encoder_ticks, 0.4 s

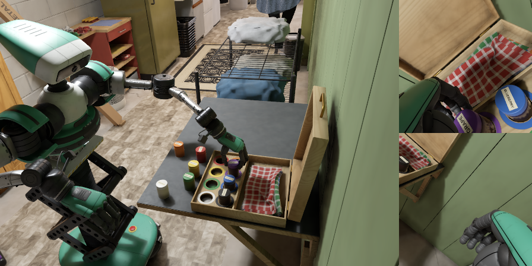R joints 95 109 -77 132 -99 53 -157, 426 -373 200, 14 2 -99, 99 9 14, 35, tips 15 22 124, 21 71 125, 4 72 125, -13 72 122, -27 73 109. L joints 89 23 -83 68 52 -63 49, 690 78 79, 1 2 -100, -100 5 -1, 36, tips 15 -16 124, 21 -67 126, 3 -67 126, -12 -60 122, -28 -62 110. Torso joints 216. Base. Camera 881 -825 837, -28 79 -55, 96 28 -8
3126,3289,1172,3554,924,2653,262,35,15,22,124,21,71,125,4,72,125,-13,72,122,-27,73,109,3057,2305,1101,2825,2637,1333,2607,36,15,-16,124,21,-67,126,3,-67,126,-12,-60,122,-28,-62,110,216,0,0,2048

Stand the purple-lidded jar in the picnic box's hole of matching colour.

3127,3290,1172,3555,924,2653,261,35,15,22,124,21,72,125,4,72,125,-12,71,122,-27,73,109,3051,2306,1099,2825,2631,1338,2610,21,17,-32,122,21,-58,123,4,-59,123,-12,-61,121,-28,-62,110,216,0,0,2048
